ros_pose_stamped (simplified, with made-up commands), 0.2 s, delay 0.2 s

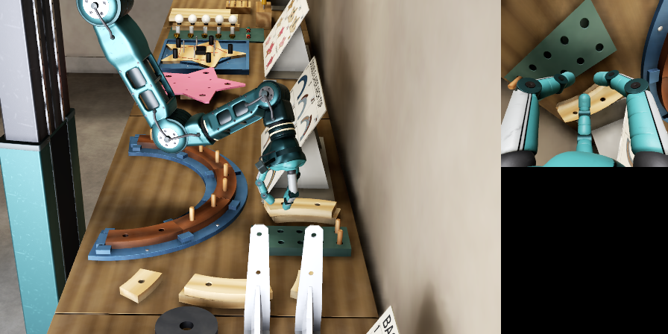R 505 -89 952, -1 0 -100, -54 84 1, 31, tips 0 -24 152, 21 12 152, -21 12 152. Base. Camera 635 -1575 1788, -12 88 -45, 99 15 2
pose: {position: {x: 0.5053, y: -0.0891, z: 0.9524}, orientation: {x: 0.279, y: -0.960, z: -0.002, w: 0.005}}
gripper: {position: 0.0312}
thumb: {thumb_x: 0.0000, thumb_y: -0.0240, thumb_z: 0.1521}
index: {index_x: 0.0206, index_y: 0.0119, index_z: 0.1524}
middle: {middle_x: -0.0207, middle_y: 0.0119, middle_z: 0.1522}
base: {forward: 0.0000, left: 0.0000, turn_left: 0.000}

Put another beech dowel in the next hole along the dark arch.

pose: {position: {x: 0.6146, y: -0.0834, z: 0.9505}, orientation: {x: 0.315, y: -0.949, z: -0.003, w: -0.001}}
gripper: {position: 0.0314}
thumb: {thumb_x: 0.0000, thumb_y: -0.0241, thumb_z: 0.1521}
index: {index_x: 0.0205, index_y: 0.0122, index_z: 0.1524}
middle: {middle_x: -0.0206, middle_y: 0.0123, middle_z: 0.1522}
base: {forward: -0.0001, left: 0.0000, turn_left: 0.000}
